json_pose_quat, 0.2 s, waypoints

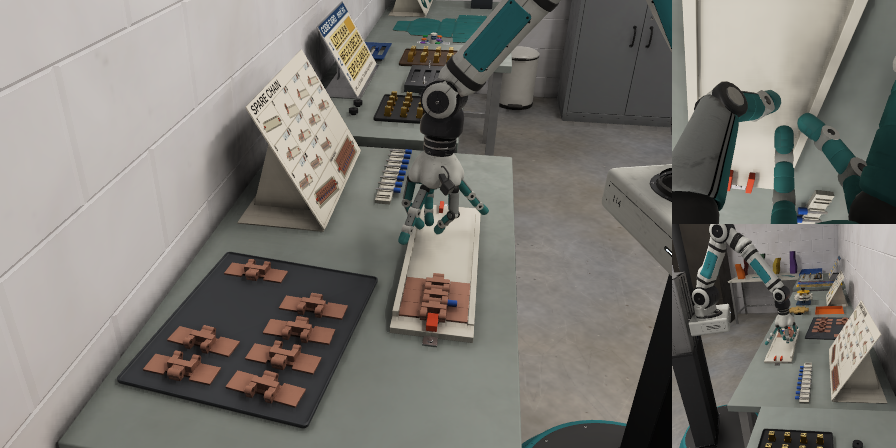R 461 -182 58, 5 6 -100, 53 -85 -2, 23, tips 0 -18 147, 113 -37 129, 12 17 147, -11 16 147, -111 -36 131. Base. Camera 764 912 703, -9 -86 -50, -99 11 -2
{"arm": {"position": [0.461, -0.182, 0.058], "rotation": [0.022, -0.960, -0.276, -0.033], "gripper": 0.023, "thumb": [0.000, -0.018, 0.147], "index": [0.113, -0.037, 0.129], "middle": [0.012, 0.017, 0.147], "ring": [-0.011, 0.016, 0.147], "little": [-0.111, -0.036, 0.131]}, "base": [0.000, 0.000, 0.000]}

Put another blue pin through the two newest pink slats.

{"arm": {"position": [0.453, -0.246, 0.056], "rotation": [0.019, -0.981, -0.191, -0.035], "gripper": 0.018, "thumb": [0.000, -0.015, 0.145], "index": [0.110, -0.036, 0.132], "middle": [0.010, 0.014, 0.145], "ring": [-0.009, 0.013, 0.145], "little": [-0.110, -0.036, 0.132]}}
